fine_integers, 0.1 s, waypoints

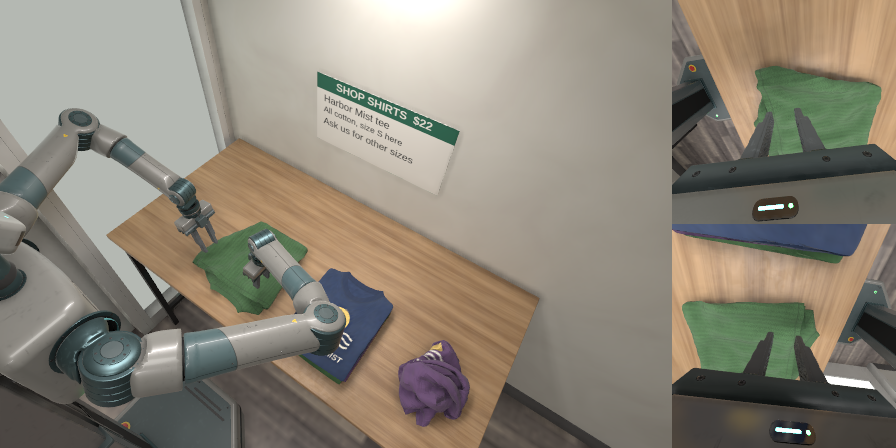R 544 -126 126, 1 18 -98, -100 0 -1, 39. L 543 127 127, 1 -17 -98, 100 0 1, 39. Base. Camera 92 -705 1319, 53 34 -78, 57 -82 4
54446,-12588,12640,-21264,21193,1780,3911,54336,12721,12686,21241,21226,-1724,3928,0,0,0

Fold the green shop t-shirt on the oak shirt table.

52990,-12582,12772,-21293,21242,1930,3851,52934,12844,12817,21259,21265,-1814,3868,-1,80,3
